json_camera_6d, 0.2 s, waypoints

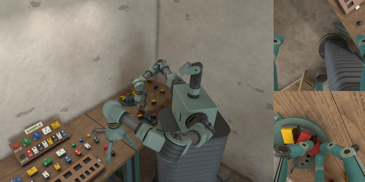R 27 145 1746, 6 85 53, 23 -53 82, 18, tips 0 -22 146, 9 5 145, -16 10 146. L -97 274 1004, 2 83 55, -61 -43 67, 142, tips 0 82 147, 71 -41 147, -71 -41 147. Base. Camera 1159, -2 -84 -55
{"right": {"position": [0.027, 0.145, 1.746], "rotation": [-0.973, -0.073, 0.221, 0.226, -0.527, 0.819], "gripper": 0.018, "thumb": [0.000, -0.022, 0.146], "index": [0.009, 0.005, 0.145], "middle": [-0.016, 0.010, 0.146]}, "left": {"position": [-0.097, 0.274, 1.004], "rotation": [-0.791, 0.353, -0.499, -0.611, -0.426, 0.667], "gripper": 0.142, "thumb": [0.000, 0.082, 0.147], "index": [0.071, -0.041, 0.147], "middle": [-0.071, -0.041, 0.147]}, "base": [0.000, 0.000, 0.000]}

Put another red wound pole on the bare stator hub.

{"right": {"position": [0.030, 0.132, 1.741], "rotation": [-0.972, -0.072, 0.222, 0.226, -0.527, 0.819], "gripper": 0.024, "thumb": [0.000, -0.025, 0.146], "index": [0.016, 0.009, 0.145], "middle": [-0.019, 0.011, 0.146]}, "left": {"position": [-0.096, 0.274, 1.004], "rotation": [-0.791, 0.353, -0.499, -0.611, -0.426, 0.667], "gripper": 0.142, "thumb": [0.000, 0.082, 0.147], "index": [0.071, -0.041, 0.147], "middle": [-0.071, -0.041, 0.147]}, "base": [0.000, 0.000, 0.000]}
